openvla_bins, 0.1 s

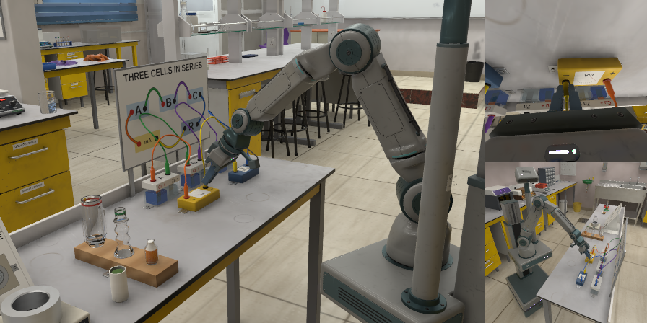R -101 52 1399, -51 71 49, -44 28 -86, 10. Base. Camera 530, -2 -95 -30

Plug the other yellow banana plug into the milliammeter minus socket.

128 128 128 128 128 128 49 128 128 128
